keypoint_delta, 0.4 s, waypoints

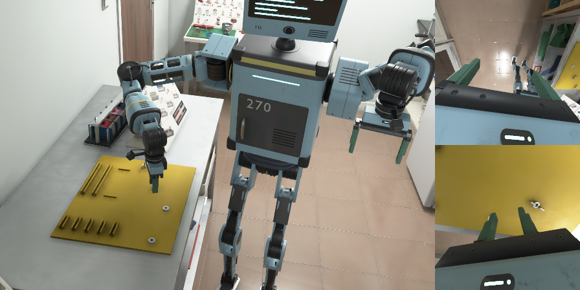R -164 1041 1329, -2 100 1, -30 -2 95, 45. L 463 624 988, 0 100 0, -94 0 33, 110. Base. Camera 1130, 4 54 84, 100 -7 0

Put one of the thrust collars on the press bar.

R553528455495500499508500502 L500500500 B500500500
